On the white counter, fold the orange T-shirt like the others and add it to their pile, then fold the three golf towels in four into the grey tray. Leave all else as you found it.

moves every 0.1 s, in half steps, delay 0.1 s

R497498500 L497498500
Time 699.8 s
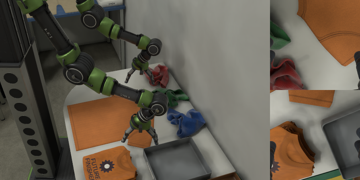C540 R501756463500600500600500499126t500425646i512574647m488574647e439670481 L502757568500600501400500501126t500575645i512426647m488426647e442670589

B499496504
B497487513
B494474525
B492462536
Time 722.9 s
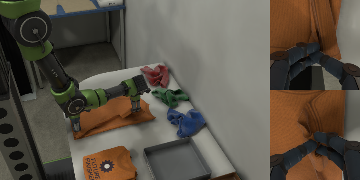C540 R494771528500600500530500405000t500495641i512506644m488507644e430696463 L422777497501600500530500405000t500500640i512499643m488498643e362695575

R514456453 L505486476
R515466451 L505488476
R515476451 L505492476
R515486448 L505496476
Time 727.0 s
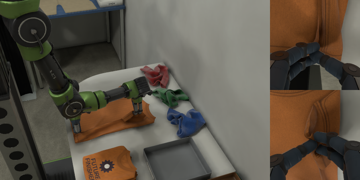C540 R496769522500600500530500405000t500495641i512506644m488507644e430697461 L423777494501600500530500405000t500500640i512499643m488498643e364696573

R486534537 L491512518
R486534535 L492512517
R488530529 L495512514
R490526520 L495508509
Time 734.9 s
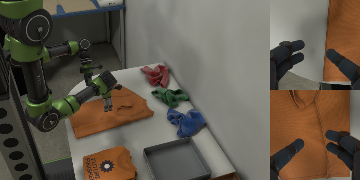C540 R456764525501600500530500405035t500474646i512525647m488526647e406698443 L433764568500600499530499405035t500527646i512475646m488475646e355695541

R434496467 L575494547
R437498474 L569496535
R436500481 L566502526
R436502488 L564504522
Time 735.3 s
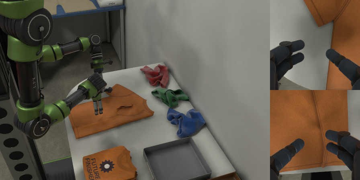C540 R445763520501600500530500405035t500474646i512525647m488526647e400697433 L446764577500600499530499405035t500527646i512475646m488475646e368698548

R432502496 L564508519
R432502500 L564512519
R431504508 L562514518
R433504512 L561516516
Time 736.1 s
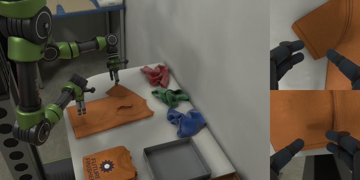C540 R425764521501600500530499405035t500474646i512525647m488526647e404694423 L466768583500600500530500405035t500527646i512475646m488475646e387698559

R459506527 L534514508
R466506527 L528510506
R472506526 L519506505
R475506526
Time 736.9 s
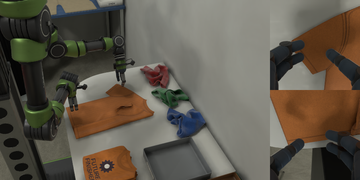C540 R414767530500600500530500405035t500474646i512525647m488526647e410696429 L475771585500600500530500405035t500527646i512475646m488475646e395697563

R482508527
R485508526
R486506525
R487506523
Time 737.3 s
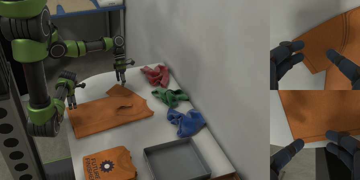C540 R411768534501600500530500405035t500474646i512525647m488526647e411697433 L475771585500600500530500405035t500527646i512475646m488475646e395697563

R489506521
R490506520
R492506517
R493504515
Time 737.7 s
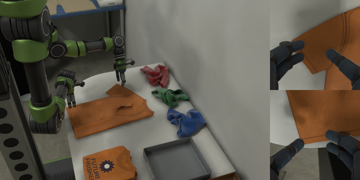C540 R409770539500600500530500405035t500474646i512525647m488526647e412698437 L475771585500600500530500405035t500527646i512475646m488475646e395697563

R493504512
R494504508
R495502506
hold
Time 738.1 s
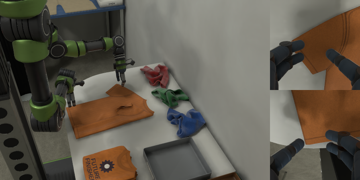C540 R408771541500600500530500405035t500474646i512525647m488526647e412698440 L475771585500600500530500405035t500527646i512475646m488475646e395697563

hold
R497500500
hold
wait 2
R498504499500498500500 L498502503
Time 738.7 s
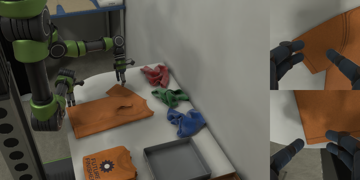C540 R408771542500600500530500405035t500474646i512525647m488526647e412698441 L475771585500600500530500405035t500527646i512475646m488475646e395697563

R498508499 L495506506500498500500
R497514498500496500500 L491514511501496498500
R496518499500496500500 L486520515501494498500t500499500
R494522498500494500500 L484524518500494500500
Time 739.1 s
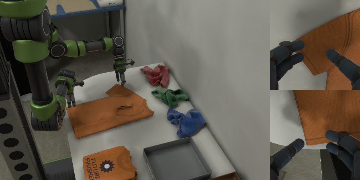C540 R408772542500600500532500405035t500474646i512525647m488526647e412698441 L475773586501600500532500405035t500527646i512475646m488475646e395697563

R493524500500494500500 L484524518500494500500
R494524498500492500500 L488522516500494500500i500501500m500501500
R496524499 L489522511500494500500i500501500m500500501
R498522499500494500500 L491520508500494500500t500496499i500503500m500503500
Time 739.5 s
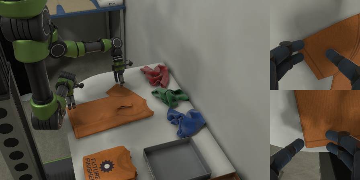C540 R407776542500600500535499406035t500474646i512525647m488526647e412698442 L472777589500600500535499406034t500526645i512475646m488475646e394697564

R498520499500494500500 L495520504502494501500t500499500i500501500m500501500
R498518499 L496518502
R498516499 L497516500
R498516499 L498514499
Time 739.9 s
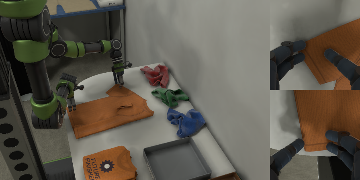C540 R407780542500600499538499407035t500474646i512525647m488526647e412699443 L472780590500600500538500407031t500524645i512477646m488476647e394697564

R498514499 L498512499
R498510499 L498508499
R498508499 L498506499
hold
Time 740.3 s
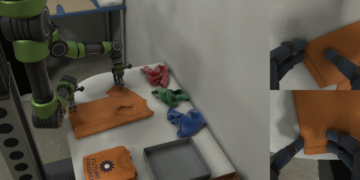C540 R407782542500600499538499407035t500474646i512525647m488526647e412699444 L472782590500600500538500407031t500524645i512477646m488476647e395697565

Ri500501500 Lt500501500
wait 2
R499502494t500503499i500499500m500499500 L499502494t500497500i500502500m500502500
R502502491t500508498i500495499m500495499 L500502493t500491497i500507498m500507498
R503502490t500503500i500499500m500498500 L503502490t500482493i500514496m500514496
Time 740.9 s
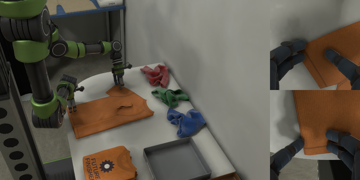C540 R407782542500600499538499407034t500474645i512525646m488526646e412699445 L472782590500600500538500407031t500524645i512477646m488477646e395697565

R503502490t500512496i500491498m500491498 L503500490t500475489i500520493m500520493
R501502488t500522490i500482494m500482494 L503498490t500480491i500517494m500517494
R500502490t500528486i500477492m500477492 L502498491t500490497i500510497m500510497
R502500491t500519491 L502498491t500498502i500502501m500505500
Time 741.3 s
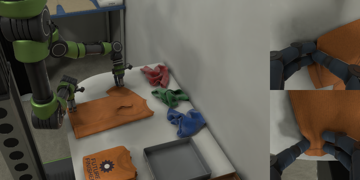C540 R407782541500600499538499407011t500488641i512516644m488516644e412699443 L472783589500600500538500407000t500503637i512494641m488492642e395697565

R502500491t500506499i500492498m500492498 L500498493t500501503i500499502m500503501
R502500491t500501502i500495499m500497500 L500500493t500504503i500497502m500500501
Rt500498503i500497500m500500501 L500500493t500509505i500494503m500497502
R500502493t500496504i500500501m500501502 L500500493t500511505i500492503m500494502
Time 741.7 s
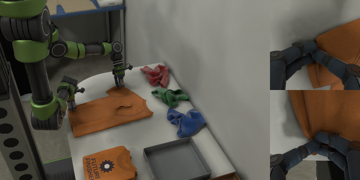C540 R408782540500600500538500407000t500498638i512508643m488507642e412698442 L473783588500600500538500407000t500504640i512493643m488492644e395697564

R500502493t500495504m500502502 L500498493t500508504i500494503m500495503
R502502494i500502502m500502502 L499500494t500505502m500495502
Rt500495503 L499502494t500504502m500496502
R501502496i500502502m500502502
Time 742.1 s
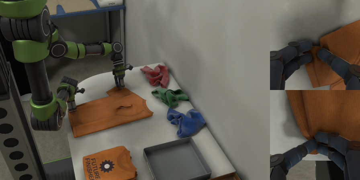C540 R408782539500600500538500407000t500495641i512508644m488509644e412698441 L473782587500600500538500407009t500513645i512487646m488488646e395697564

R500502497t500495503m500502501 Lt500503501
Lt500503501
Lt500501500i500501499m500499500
Rt500496502i500501501m500502501 Lt500495498i500504498m500503499
R500504497t500494503i500502501 Lt500491497i500508498m500507498
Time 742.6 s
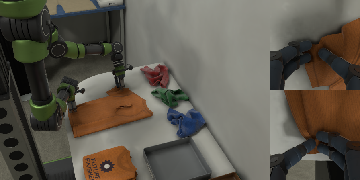C540 R408782539500600500538500407000t500493643i512510646m488510646e412698441 L473782587500600500538500407011t500514645i512487646m488487646e395697564

Rt500493503m500502501 Lt500487495i500510497m500510497
Ri500503501m500502501 Lt500489495i500509497m500509497
Rt500493503m500502501 Lt500495498i500505498m500505499
Rt500496502i500501501m500501501 Lt500498500i500501500m500503500
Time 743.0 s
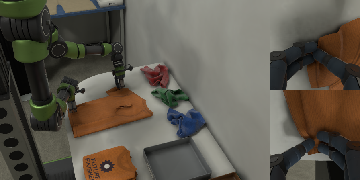C540 R408782538500600500538500407003t500491644i512511646m488511646e412698441 L473783587500600500538500407000t500505642i512495644m488493644e395697564

Rt500496502 L500500497t500499500m500502499
R498506496 L500500497t500497499i500501500m500503499
Rt500505499i500494498m500495498 Lt500495498i500504499m500505498
Rt500512494i500489495m500489495
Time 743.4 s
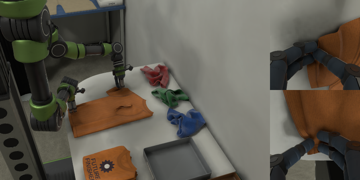C540 R408782538500600500538500407004t500490644i512511647m488511647e412698441 L473783586500600500538500407000t500505642i512495644m488493645e395697564

Rt500515492i500486494m500486494 Li500503499
R500504497t500509495i500491496m500491496 Lm500505499
Rt500509496i500491497m500491497 Lt500494497i500504498m500507498
Rt500517490i500485492m500485492 Lt500485492i500511495m500514494
Rt500520487i500482490m500482490 Lt500477485i500518490m500521489
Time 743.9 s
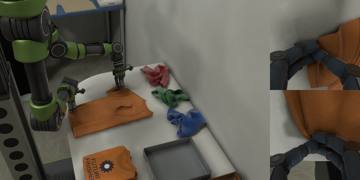C540 R408782538500600500538500407000t500497641i512505644m488505644e412698441 L473783586500600500538500407000t500505643i512496644m488493645e395697564

Rt500521487i500482490m500482490 Lt500477485
Lm500521489
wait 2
R498496496 L499490494
R499490494 L502478491
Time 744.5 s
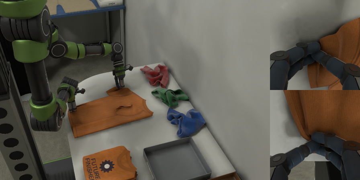C540 R409782538500600500538500407000t500499640i512503644m488504644e412698441 L473783586500600500538500407000t500503642i512499643m488493645e395697564

R499484494 L504468488
R501480496 L504462488
R501478496i500483491m500483491 L504462488
R501480496 L504464488
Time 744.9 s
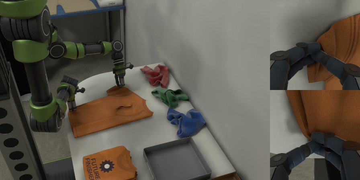C540 R409780537500600500538500407000t500500640i512503643m488503643e412698439 L474778585500600500538500407000t500503641i512499643m488493645e394697563

L502474491
L499486494
R498498499m500483491
R498498499
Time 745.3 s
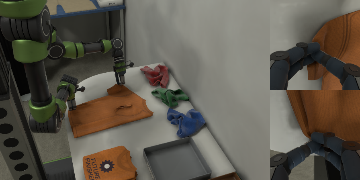C540 R409778537500600499538499407000t500500640i512502644m488503643e412698438 L474774584500600500538500407000t500503641i512499643m488493645e393698562

hold
hold
Ri500484491m500484491
hold
hold
Rt500518488
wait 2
Rt500513492i500488494m500488494
R497500500t500510494i500490495m500490495
R498500503t500501499i500497499m500498499
R496500505t500488503i500509502m500509502
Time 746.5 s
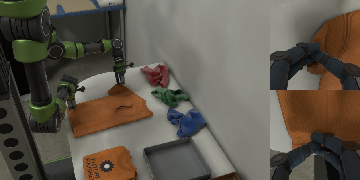C540 R409778537500600499538499407000t500501640i512502644m488502644e412698438 L474774584500600500538500407000t500503641i512499643m488493645e393698562

R496502505t500484504i500513503m500513503
R495502506t500483504i500514503m500514503
R495502506498500499500t500489503
R497500508t500493502i500507501m500507501
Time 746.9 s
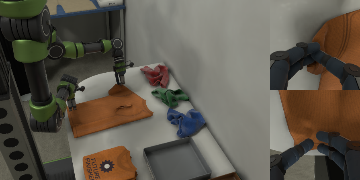C540 R409778538500600499538499407004t500489643i512510646m488510646e412698439 L474774584500600500538500407000t500503641i512499643m488493645e393698562

R497500508i500504500m500504500
R497500508t500496501i500504500m500504500
R497502508498502499500t500497500
R496502505t500496500i500504500m500504500
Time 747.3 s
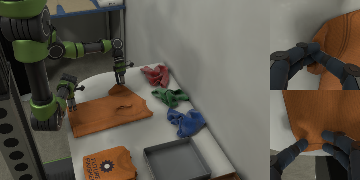C540 R408778539501600499538499407021t500480645i512519647m488519647e412698441 L474774584500600500538500407000t500503641i512499643m488493645e393698562

R496502505
R496500505t500496500i500505499m500504499
R497500508m500503500
Ri500502500
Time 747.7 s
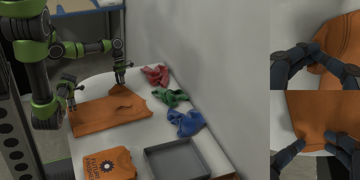C540 R408779541501600498537498407030t500476645i512523647m488523647e412699442 L474774584500600500538500407000t500503641i512499643m488493645e393698562

R498500503
Rm500501500
hold
hold
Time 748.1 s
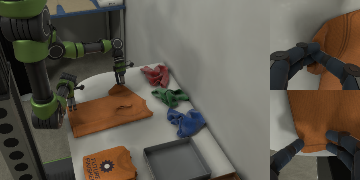C540 R408779541501600498537498407034t500474645i512525647m488525647e412699443 L474774584500600500538500407000t500503641i512499643m488493645e393698562

R498504499
R498510499
R498514499
R498516499
R498514499
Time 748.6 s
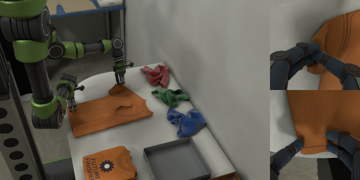C540 R408781541501600498537498407035t500474645i512525647m488526647e412699444 L474774584500600500538500407000t500503641i512499643m488493645e393698562

R498514499
hold
hold
hold
R499506494i500499500m500499500
